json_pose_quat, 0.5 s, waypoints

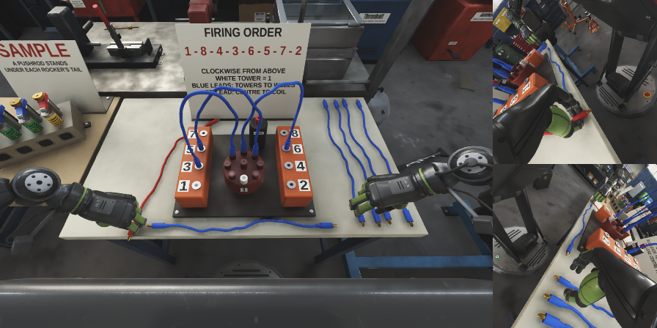R 278 -320 911, 1 -1 -100, 0 100 -1, 40, tips 15 19 124, 24 74 125, 6 74 125, -10 40 66, -21 39 59. L 244 303 879, 1 -1 -100, 8 100 -1, 9, tips 15 -31 125, 24 -55 125, 6 -55 126, -10 -40 61, -20 -39 55. Base. Head 0 57. Camera 89 1 1429, 54 0 -84, 0 -100 0
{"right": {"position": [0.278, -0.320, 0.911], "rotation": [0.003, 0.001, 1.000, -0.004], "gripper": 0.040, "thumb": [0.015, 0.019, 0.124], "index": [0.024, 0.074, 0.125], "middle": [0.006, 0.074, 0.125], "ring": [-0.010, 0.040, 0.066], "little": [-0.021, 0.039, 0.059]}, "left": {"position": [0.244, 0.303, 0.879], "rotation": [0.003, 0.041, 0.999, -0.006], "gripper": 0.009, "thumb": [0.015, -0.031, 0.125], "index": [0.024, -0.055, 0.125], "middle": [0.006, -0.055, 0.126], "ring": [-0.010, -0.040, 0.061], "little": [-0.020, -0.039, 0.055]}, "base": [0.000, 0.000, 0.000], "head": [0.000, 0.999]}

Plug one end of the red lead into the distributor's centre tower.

{"right": {"position": [0.278, -0.321, 0.911], "rotation": [0.004, -0.002, 1.000, -0.001], "index": [0.024, 0.075, 0.125]}, "left": {"position": [0.199, 0.306, 0.879], "rotation": [0.003, -0.003, 1.000, 0.000], "gripper": 0.000, "thumb": [0.016, -0.044, 0.121], "index": [0.023, -0.050, 0.123], "middle": [0.005, -0.048, 0.123], "ring": [-0.010, -0.041, 0.057], "little": [-0.021, -0.040, 0.052]}}
